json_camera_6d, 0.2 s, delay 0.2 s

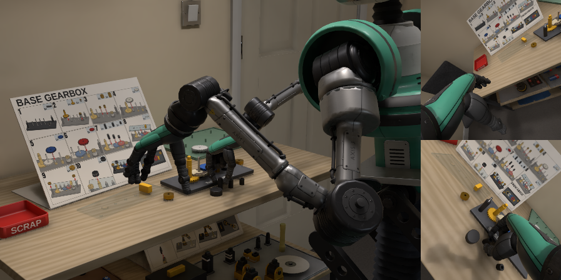R 27 106 1602, 0 96 27, -89 -12 44, 9, tips 15 31 124, 15 64 125, 7 45 64, -10 42 56, -22 41 52. L -94 84 1168, 0 96 28, 80 16 -57, 96, tips 15 12 123, 21 -106 124, 4 -106 125, -13 -107 122, -28 -104 102. Base. Camera 580, 0 -96 -28
{"right": {"position": [0.027, 0.106, 1.602], "rotation": [-0.461, 0.246, -0.853, -0.888, -0.123, 0.444], "gripper": 0.009, "thumb": [0.015, 0.031, 0.124], "index": [0.015, 0.064, 0.125], "middle": [0.007, 0.045, 0.064], "ring": [-0.010, 0.042, 0.056], "little": [-0.022, 0.041, 0.052]}, "left": {"position": [-0.094, 0.084, 1.168], "rotation": [0.594, -0.226, 0.772, 0.805, 0.163, -0.571], "gripper": 0.096, "thumb": [0.015, 0.012, 0.123], "index": [0.021, -0.106, 0.124], "middle": [0.004, -0.106, 0.125], "ring": [-0.013, -0.107, 0.122], "little": [-0.028, -0.104, 0.102]}, "base": [0.000, 0.000, 0.000]}

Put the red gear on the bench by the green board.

{"right": {"position": [0.027, 0.101, 1.601], "rotation": [-0.460, 0.245, -0.853, -0.888, -0.123, 0.444], "gripper": 0.012, "thumb": [0.015, 0.028, 0.124], "index": [0.015, 0.067, 0.125], "middle": [0.007, 0.044, 0.073], "ring": [-0.010, 0.039, 0.063], "little": [-0.021, 0.040, 0.058]}, "left": {"position": [-0.094, 0.084, 1.168], "rotation": [0.594, -0.226, 0.772, 0.805, 0.163, -0.571], "gripper": 0.096, "thumb": [0.015, 0.012, 0.123], "index": [0.021, -0.106, 0.124], "middle": [0.004, -0.106, 0.125], "ring": [-0.013, -0.107, 0.122], "little": [-0.028, -0.104, 0.102]}, "base": [0.000, 0.000, 0.000]}
